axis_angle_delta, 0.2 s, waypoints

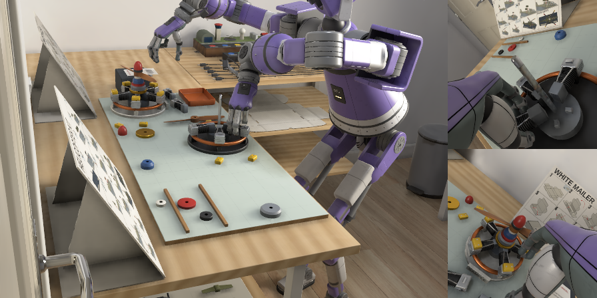R 451 -421 171, 1 0 -100, 98 -20 1, 63, tips 15 8 125, 24 85 126, 6 87 125, -10 40 66. L 474 -12 63, 3 0 -100, -78 -63 -2, 26, tips 14 -25 124, 24 -66 126, 6 -67 125, -10 -42 56. Base. Camera 1420 1082 675, -58 -70 -43, -79 62 6

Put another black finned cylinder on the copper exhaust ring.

right position: -2.0 -1.4 -5.9; rotation: 0.03 0.28 -0.96 1.0; gripper: 4.4; thumb: 0.0 1.0 0.0; index: 0.0 -1.1 0.0; middle: 0.0 -1.2 0.0; ring: 0.0 0.0 0.0
left position: 0.1 0.0 0.0; rotation: 0.16 -0.52 -0.84 0.1; gripper: 4.1; thumb: 0.1 0.7 0.0; index: 0.0 -1.0 -0.1; middle: 0.0 -0.8 0.0; ring: 0.0 0.1 0.4
base: 0.0 0.0 0.0
